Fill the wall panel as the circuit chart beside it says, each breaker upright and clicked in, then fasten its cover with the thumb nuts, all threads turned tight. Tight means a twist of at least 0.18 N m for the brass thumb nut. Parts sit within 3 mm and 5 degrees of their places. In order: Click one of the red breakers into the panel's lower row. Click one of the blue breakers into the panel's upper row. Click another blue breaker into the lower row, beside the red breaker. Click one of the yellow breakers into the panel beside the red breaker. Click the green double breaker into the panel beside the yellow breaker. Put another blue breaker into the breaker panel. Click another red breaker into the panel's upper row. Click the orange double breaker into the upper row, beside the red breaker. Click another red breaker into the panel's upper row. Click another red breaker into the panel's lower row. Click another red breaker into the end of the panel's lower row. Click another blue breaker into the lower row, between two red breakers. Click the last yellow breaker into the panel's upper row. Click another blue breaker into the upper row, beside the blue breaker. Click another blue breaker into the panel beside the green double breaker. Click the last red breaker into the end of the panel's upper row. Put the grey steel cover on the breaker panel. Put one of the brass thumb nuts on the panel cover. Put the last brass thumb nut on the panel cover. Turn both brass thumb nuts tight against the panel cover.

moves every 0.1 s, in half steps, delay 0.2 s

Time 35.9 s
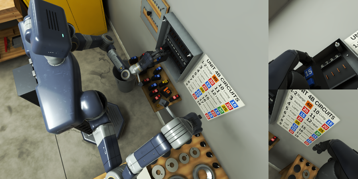C567 R558663282500600500590500544096t515488623i524605624m506606625r490540566l479539560e493662230 L550685384591508541493600496068t515495625i524413625m507412625r490457556l478458551e459711430

L516496509
hold
hold
hold
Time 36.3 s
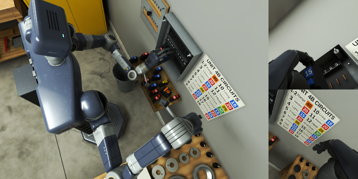C567 R558662282500600500590500544096t515488623i524605624m506606625r490540566l479539560e493662230 L557681383591501541500600500068t515495625i524413625m507412625r490457556l478458551e464707427

hold
L506498506497502497500
L517498513494502496500
L530498519
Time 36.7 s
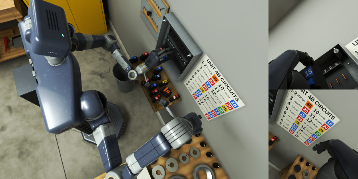C567 R558662282500600500590500544096t515488623i524605624m506606625r490540566l479539560e493662230 L557681384591501541500600499068t515495625i524413625m507412625r490457556l478458551e464707427

L541498522
L544496523
L541498522e521478493
L536498519
